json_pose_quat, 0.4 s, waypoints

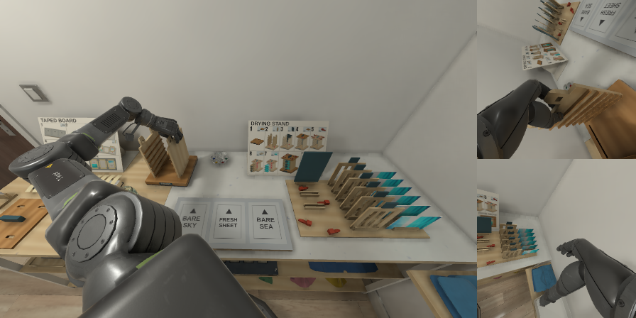R 460 -225 630, 0 0 -100, 100 0 0, 96, tips 15 -12 123, 21 106 124, 4 106 125, -13 107 122, -28 104 102. L 271 723 230, 32 31 -89, -67 74 1, 4, tips 13 -36 125, 24 -55 125, 6 -55 126, -10 -43 56, -21 -39 53. Base. Head 46 42. Camera 48 63 669, 52 53 -67, 72 -70 0
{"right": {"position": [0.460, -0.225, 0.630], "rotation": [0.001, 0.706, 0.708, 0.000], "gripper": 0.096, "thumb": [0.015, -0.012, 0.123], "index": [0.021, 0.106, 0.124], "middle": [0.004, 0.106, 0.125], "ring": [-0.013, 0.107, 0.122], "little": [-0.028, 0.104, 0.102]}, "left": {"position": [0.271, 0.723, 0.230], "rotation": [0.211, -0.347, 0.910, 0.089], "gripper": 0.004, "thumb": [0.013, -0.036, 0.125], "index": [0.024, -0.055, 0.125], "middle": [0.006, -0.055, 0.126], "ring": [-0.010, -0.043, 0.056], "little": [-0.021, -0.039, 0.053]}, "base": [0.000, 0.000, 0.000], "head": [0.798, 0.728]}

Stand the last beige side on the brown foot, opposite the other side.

{"right": {"rotation": [0.001, 0.706, 0.708, -0.001]}, "left": {"position": [0.275, 0.728, 0.222], "rotation": [0.203, -0.347, 0.912, 0.084], "gripper": 0.000, "thumb": [0.013, -0.051, 0.120], "index": [0.023, -0.050, 0.124], "middle": [0.005, -0.046, 0.122], "little": [-0.020, -0.039, 0.053]}, "head": [0.795, 0.728]}
